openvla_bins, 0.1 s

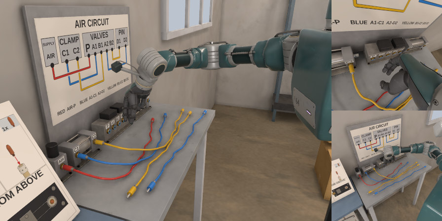R -124 29 884, -14 98 13, -41 -18 90, 23, tips 15 28 124, 24 66 125, 7 66 125, -10 41 66, -21 39 59. Base. Camera 454, 0 -93 -37

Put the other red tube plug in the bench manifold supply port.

132 124 137 131 115 124 59 128 128 128 128 128 128 128 128 128 128 128 128 128 128 128 128 128 128
